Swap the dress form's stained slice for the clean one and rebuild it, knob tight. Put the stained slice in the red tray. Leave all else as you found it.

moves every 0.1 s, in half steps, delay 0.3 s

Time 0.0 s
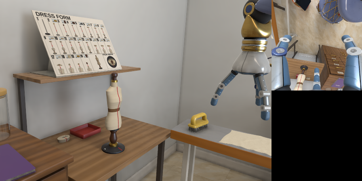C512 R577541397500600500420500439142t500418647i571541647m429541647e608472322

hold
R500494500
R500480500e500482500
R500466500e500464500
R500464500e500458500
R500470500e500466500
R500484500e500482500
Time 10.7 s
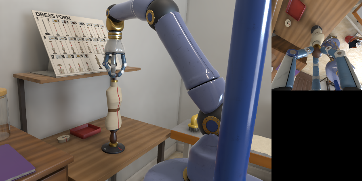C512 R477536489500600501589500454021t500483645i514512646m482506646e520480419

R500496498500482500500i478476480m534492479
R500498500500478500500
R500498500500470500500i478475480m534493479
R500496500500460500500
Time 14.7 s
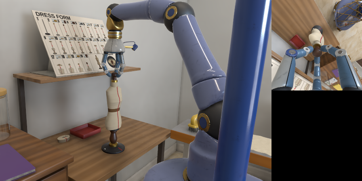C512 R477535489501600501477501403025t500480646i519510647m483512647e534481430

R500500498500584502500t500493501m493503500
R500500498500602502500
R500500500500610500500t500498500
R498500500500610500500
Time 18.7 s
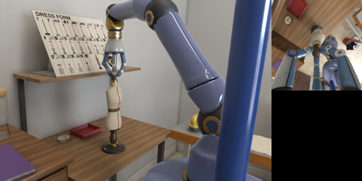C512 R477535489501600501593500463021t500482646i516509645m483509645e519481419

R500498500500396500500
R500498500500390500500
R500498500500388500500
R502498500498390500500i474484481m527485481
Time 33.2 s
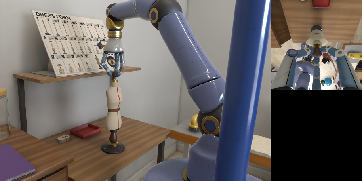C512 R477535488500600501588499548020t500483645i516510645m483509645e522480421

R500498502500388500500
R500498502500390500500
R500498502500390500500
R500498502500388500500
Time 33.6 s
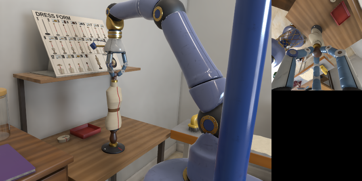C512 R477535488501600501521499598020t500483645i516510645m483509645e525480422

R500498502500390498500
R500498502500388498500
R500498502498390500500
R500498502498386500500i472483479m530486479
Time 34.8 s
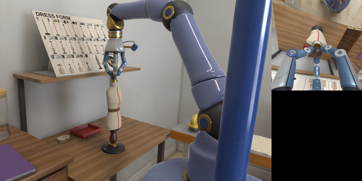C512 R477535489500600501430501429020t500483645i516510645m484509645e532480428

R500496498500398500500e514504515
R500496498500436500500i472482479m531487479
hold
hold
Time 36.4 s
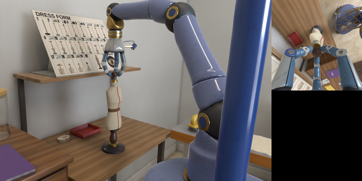C512 R477535489501600501484501401029t500478646i520511645m480512646e534481430

R500498500500610500500
R498500500500612500500
R500500498500610500500
R500500500500610500500
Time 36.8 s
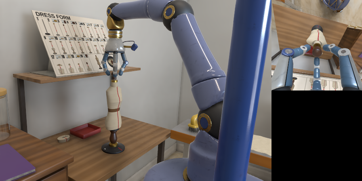C512 R477535489500600501421501438041t500471647i524514646m475515647e532480428

R500500500500610502500
R500500500500612502500
R500500500500612500500
R500500500500610500500
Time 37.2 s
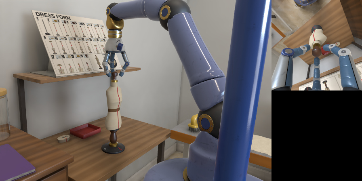C512 R477535489501600501405500530042t500471647i525515647m475515647e529480426

R500500500502610500500
R500498498502612500500
R500498500500612500500
R500500502500610500500
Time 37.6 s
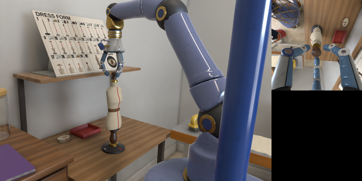C512 R477535489501600501460500592042t500471647i525515647m475515647e527480424

R500500500500612500500
R500500498502610500500
R502500500502612500500
R500500500500612502500
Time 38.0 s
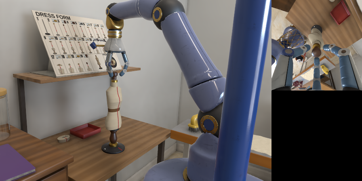C512 R477535489501600501544499590042t500471647i525515647m475515647e524480423

R500500500500602502500
R500500500500562500500
R500500498500522498500
R500500500
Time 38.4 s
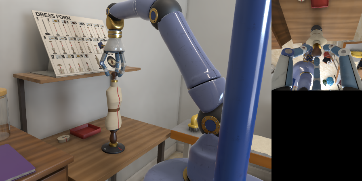C512 R477535489500600501597500525042t500471647i525515647m475515647e522480421

hold
Rt500503500i498498500m502498500
R500500500500496500500t500509500i493496500m507496500
R500500500500494500500t500504499i496497499m504497499
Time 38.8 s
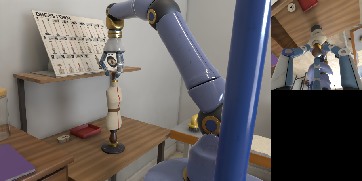C512 R477535489501600501600499497042t500471647i525515647m475515647e520480420

R500500500500494500500t500515494i481489491m519489491
R500498500500494500500t500503500i497498500m503498500
R500498500500492500500t500502501i501501501m499501501
R500498500500492502500t500506498i490495496m511495496
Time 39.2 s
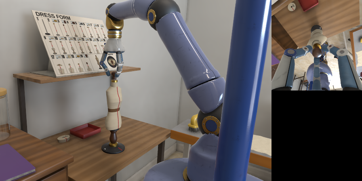C512 R477535489501600501600499499031t500477647i521512647m479512647e520480420

R500500500500494500500t500520488i473485481m528485481
R502500500500492500500t500528481i464479469m536479469
R500500500500480500500t500525484i467481473m534481473
R502498498500466500500i468481475m533482474
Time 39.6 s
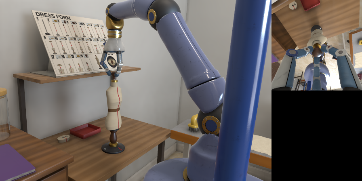C512 R477535489500600501600500505024t500481646i518511646m482510646e521480420

R500498498500446500500i468481474m534482473
R500498500500426500500t500525484i467481473
R502498500500408500500
R502498500500396500500
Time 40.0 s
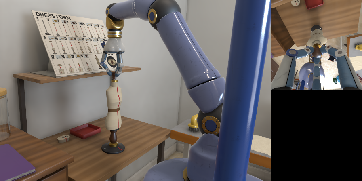C512 R477535489501600501598499520020t500483644i516509644m483509645e521480421

R502498500500390500500
R502498500500390500500
R502498502500388500500
R502498502500388500500
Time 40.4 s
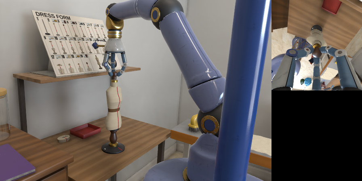C512 R477535488501600501563499578020t500483644i515509644m483509645e523480422

R500498502500388500500
R500498502500388500500
R500498502500388498500m535482472
R500498502500390498500
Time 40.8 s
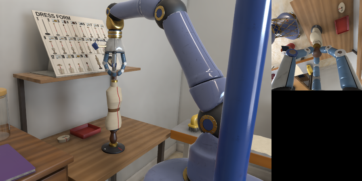C512 R477535488500600501493499600020t500483644i515509644m483509645e526479423

R500498502498390500500
R500496502498388500500
R500496502500390500500
R500496502500388500500
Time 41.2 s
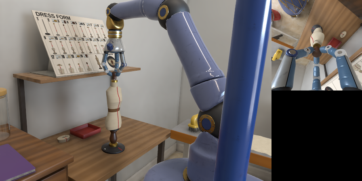C512 R477535488501600501414500551020t500483644i515509644m483509645e528479425

R500496502500388500500
R500496502500390500500
R500496500500390500500
R500496500500390500500
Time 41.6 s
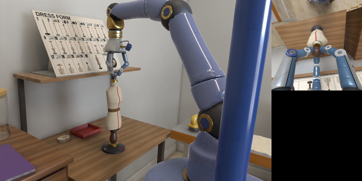C512 R477535488501600501406501467020t500483644i516509644m484509645e531480427

R500496500500390500500
R500496500500390500500e514506515
R500500500500388498500
R500500500500398498500
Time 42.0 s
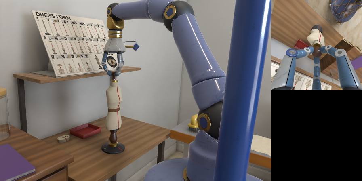C512 R477535489500600501463501407020t500483644i516509644m484509645e533480429

R500494500500438500500
R502488500
R500486498500496500500
R500486498
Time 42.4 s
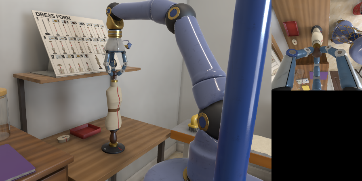C512 R477534489501600501544500410020t500483644i516509644m484509645e535482432

R500490500
hold
hold
R492498485
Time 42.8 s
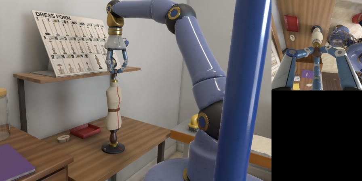C512 R477532489501600501552501415020t500483644i516509644m484509645e536482432

R481500466500504500500
R465516445500516500500
R448538434500532500500i466482473m535483471
R442562433500550502500
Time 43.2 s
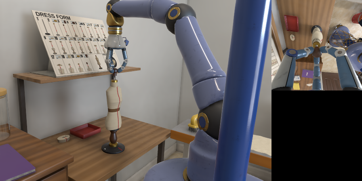C512 R477531487501600501552501415020t500483644i516509644m484509645e535481432

R446584438500562502500
R458598448500570502500
R471608455500576502500
R486614463500580502500
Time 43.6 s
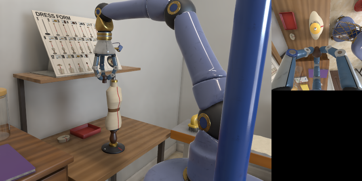C512 R466540474501600501530501405020t500483644i516509644m484510645e533478426

R499618471500582502500
R512618478502582502500
R521618483502582502500
R526618488502578502500
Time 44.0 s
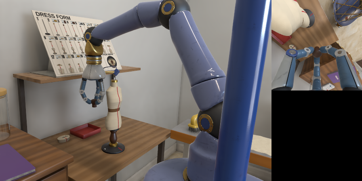C512 R460564463500600501473501404020t500483644i516509644m484510645e528479424

R530616491502572500500
R527612495502562500500
R521604497502552502500
R513580498500534502500
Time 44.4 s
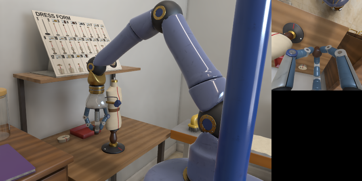C512 R464591459500600501422501438020t500483644i516509644m484510645e522482425

R506548499500516500500
R502528498502508500500
R500518500i465483472m535481471
hold
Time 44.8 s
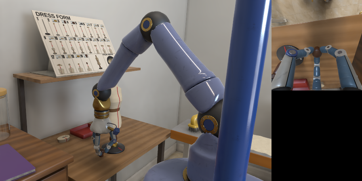C512 R469613459500600502404500472020t500483644i516509644m484510644e515489429

hold
R500502500
hold
Rt500519489i472486481m529485480
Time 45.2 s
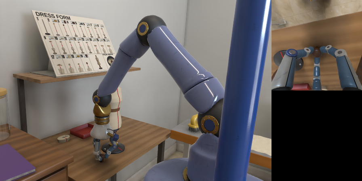C512 R469617459500600502403500476020t500483644i516509644m484510645e513492429

R500502500500502500500t500507497i489495495m511494495
R500502500500504500500t500499500i500500501m500500501
R500502500500506500500t500499500i501501500m499501500
R500502500500506498500t500499500i501501500m499501500
R500502500498506498500t500498499i501501499m499501499
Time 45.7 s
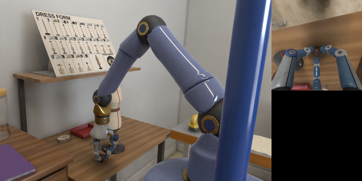C512 R469617459500600503403500477021t500482644i516509645m483510645e513492429

R500498500500506500500t500494500i505503500m495503500
R500488500500504500500t500485501i512508501m488507500
R502474498t500481502i517510501m483509501
R509464497t500479502i518510501m482510501
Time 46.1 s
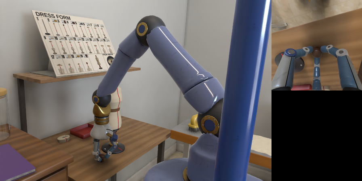C512 R469618459500600502402501482026t500480644i519510645m481511645e512492429

R520454491500502500500t500481501i517510501m483510501
R541442485499510504500t500481501i517510501m483509501
R560428484499522508500t500481500i517510500m483509500
R571416490498532514500t500487500i512507500
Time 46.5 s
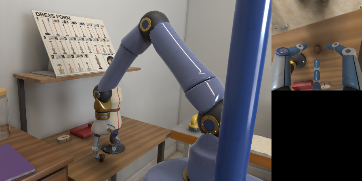C512 R471611458500600502401501483067t500458646i536520646m464521646e514489427

R569412498499540520500
R564410515501546529500
R553410531504546535500m499501500
R541412548509546542500
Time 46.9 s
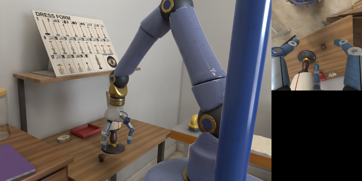C512 R484595455492600503400492503108t500438647i553531647m447530647e529475418

R522418563515544545500
R504432572518538540500
R491448574517532531500
R486468557513522520500
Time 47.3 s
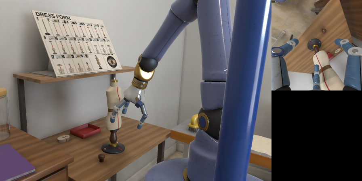C512 R493575464466593516414462535110t500437647i555532647m445532647e547466403

R484486536508512512500
R489496516
R495500505502502502500
hold
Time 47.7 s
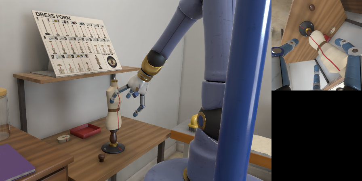C512 R491565478453582533433443546111t500437647i555532647m445532647e551465399

hold
R498502502
R493508507
R484516513
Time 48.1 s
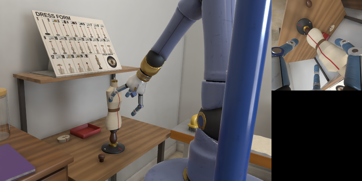C512 R490565479453581535434441547111t500437647i555532647m445532647e551465400

R477522516
R475524518
R477522518
R484516513500502502500
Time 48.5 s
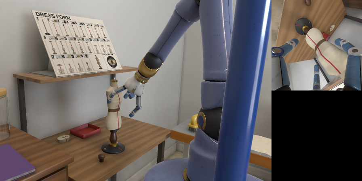C512 R488568482453581535434441547111t500437647i555532647m445532647e550466404

R488508508
R495504505500500500500
hold
hold
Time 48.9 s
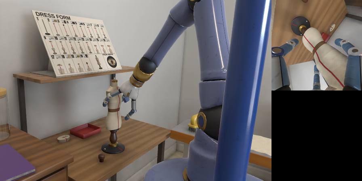C512 R483572485452581535435441547111t500437647i555532647m445532647e548468411

hold
Rt500495501i481489500m518490500
Rt500485498i479488501m521488501
Rt500481495i480488500m520489500
Rt500481494i482490499m517490500
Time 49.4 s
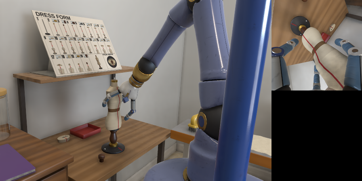C512 R483572485453581535435441547111t500437647i555532647m445532647e547469412

Rt500486495i480489497m519490498
Rt500490497m519491498
Rt500492498i481491497m518493498
Rt500492497i481492497
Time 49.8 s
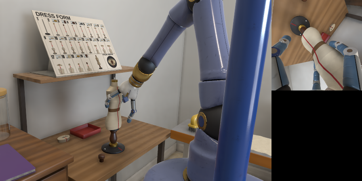C512 R482572485452581535435441547102t500418643i542523648m459523648e547469412

Rt500492496
Rt500491495
hold
hold
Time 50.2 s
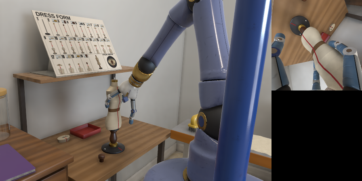C512 R482572486452581535435441547109t500404639i541522648m459521649e547468412

R500494498500500502500
R498486500502500502500
R498476502503500505500
R498464502
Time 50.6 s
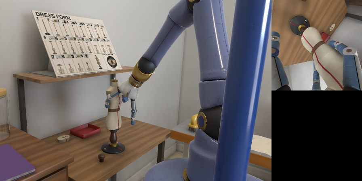C512 R482572486452580535435441547114t500397634i541521648m459521649e547468412

R500454502502500502500
R500450500
R502446500
R500444500
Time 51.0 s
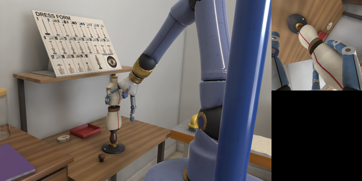C512 R481566486451579536436439547112t500397634i541517648m459518649e548468410

R500444500
R502446500
R502444500
R500444500
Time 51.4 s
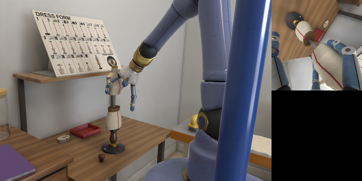C512 R481554486450579537437438546112t500397634i541517648m459518649e549465403

R500444500
R500450498
R500462500
R500476500
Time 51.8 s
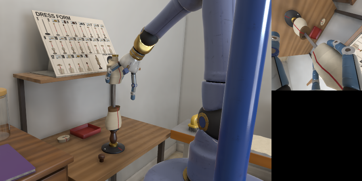C512 R481542486450578537437438546112t500397634i541517648m459518649e550464397

R500488500
hold
hold
hold
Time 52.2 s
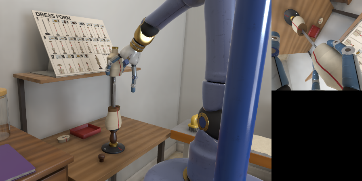C512 R481535486450578537437438546112t500397634i541517648m459518649e551464395

R503496507
R508492514
R512488526
R516488539
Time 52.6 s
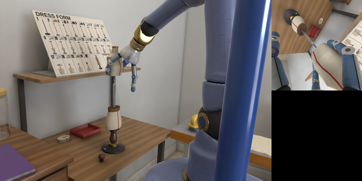C512 R481535486450578537437438546112t500397634i541517648m459518649e551464394

R522498548
R529512554
R534530552
R537546547
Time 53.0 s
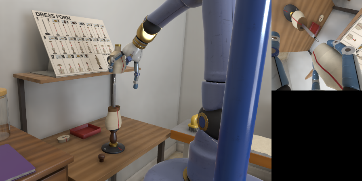C512 R484533493450579536437438546112t500397634i541517648m459518649e550464398

R538560541
R539570535
R539574531
R540580527502502500500
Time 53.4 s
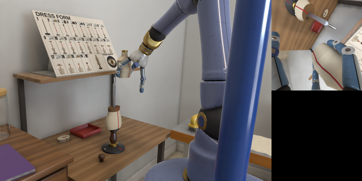C512 R492541504450579536436438546112t500397634i541517648m459517649e550467407

R539582523
R539584521
R537582519
R536584514
